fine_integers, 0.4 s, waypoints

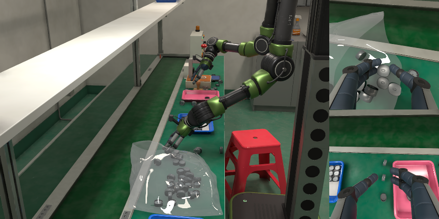R 469 -352 152, 52 7 -85, 14 -99 0, 26, tips 0 -22 145, 12 21 147, -12 21 147. L 529 302 45, 63 18 -76, 16 -98 -10, 21, tips 0 20 144, 12 -14 145, -12 -22 146. Base. Camera 305 1668 749, 16 -92 -36, -99 -16 -2
46858,-35207,15182,-29782,-2092,-8439,2585,0,-2214,14521,1152,2081,14663,-1152,2081,14663,52872,30238,4525,-28067,-1678,-10187,2070,0,2009,14419,1152,-1388,14474,-1151,-2153,14646,0,0,0

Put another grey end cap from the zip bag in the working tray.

46856,-35197,15185,-29779,-2090,-8433,2646,0,-2240,14528,1151,2054,14618,-1152,2054,14618,52859,30208,7381,-28063,-1673,-10197,585,0,1584,14304,1151,-1430,14431,-1151,-1327,14434,0,3,2
